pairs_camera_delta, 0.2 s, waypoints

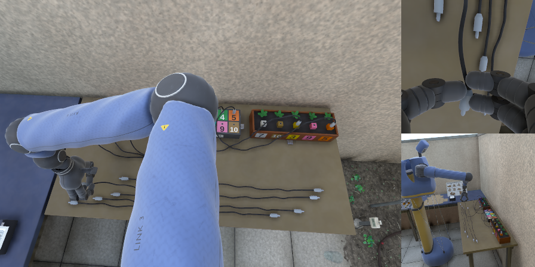R -427 199 836, -1 52 85, -1 85 -52, 0, tips 0 -14 159, 15 6 158, -15 12 160. Base. Camera 927, -1 -41 -91

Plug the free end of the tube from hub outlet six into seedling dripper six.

position x=-5 y=-27 z=-55 rotation rx=+4.3 ry=-0.8 rz=+12.4 grip=-1 thumb thumb_x=+0 thumb_y=+14 thumb_z=-9 index index_x=+0 index_y=-7 index_z=-4 middle middle_x=+0 middle_y=-15 middle_z=-7 | base forward=+0 left=+0 turn_left=+0.0
